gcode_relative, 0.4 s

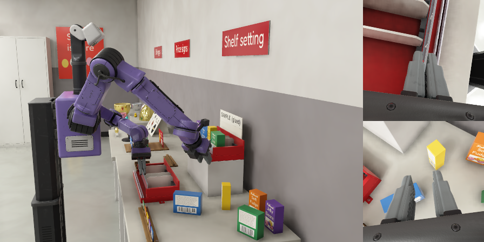R 520 -348 248, 50 50 -71, 71 -71 0, 28. L 324 51 78, -1 -56 -83, -100 -1 1, 6. Base. Camera 132 -1560 628, 23 96 -18, 97 -24 0

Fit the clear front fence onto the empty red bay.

T2 G91 G1 X0.0 Y-0.5 Z-9.6 A0.0 B0.0 C0.0 S0.0
